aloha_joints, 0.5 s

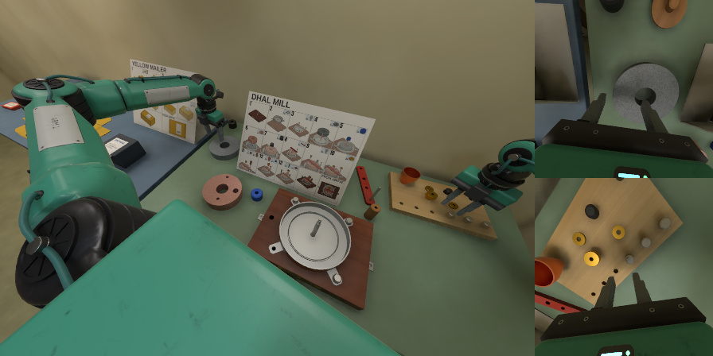R joints 95 42 -102 85 -86 81 -112, 666 -267 83, 0 0 -100, -42 -91 0, 32. L joints 111 78 -122 88 95 -78 9, 535 602 67, 0 0 -100, 0 -100 0, 65. Torso joints 563. Base. Camera 119 44 550, 54 36 -76, 56 -83 0
[1.934, 1.354, -2.130, 1.538, 1.653, -1.368, 0.154, 0.59, 1.659, 0.732, -1.783, 1.492, -1.494, 1.419, -1.956, 0.29, 0.563, 0.000, 0.000, 0.000]

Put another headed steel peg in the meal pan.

[1.934, 1.354, -2.130, 1.538, 1.653, -1.368, 0.155, 0.59, 1.643, 0.744, -1.782, 1.427, -1.495, 1.415, -1.953, 0.29, 0.563, 0.000, 0.000, 0.000]
